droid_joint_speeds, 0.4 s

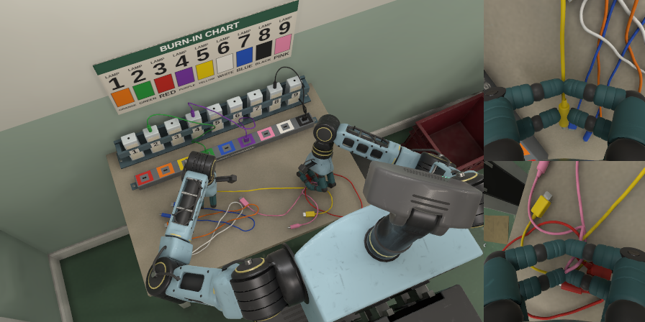R joints 26 24 -48 90 65 -99 26, 342 -77 826, -44 27 -86, 87 38 -33, 0, tips 19 -4 109, 19 6 110, -19 7 110, -19 -5 109. L joints 27 42 -42 99 48 -92 17, 445 239 845, 0 0 -100, -94 33 0, 0, tips 19 5 108, 19 -7 109, -19 -11 108, -19 11 108. Torso joints 772. Base. Camera -32 303 2125, 39 -14 -91, -37 -93 -1

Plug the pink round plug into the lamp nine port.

[0.00, 0.00, 0.00, 0.00, 0.00, 0.00, 0.00, 1.00, 0.000, 0.000, 0.000, 0.000, 0.000, 0.000, 0.000, 0.000, 0.000, 0.000, 0.000, 0.000, 0.00, 0.00, 0.00, 0.00, 0.00, 0.00, 0.00, 1.00, 0.000, 0.000, 0.000, 0.000, 0.000, 0.000, 0.000, 0.000, 0.000, 0.000, 0.000, 0.000, 0.000, 0.000, 0.000, 0.000]
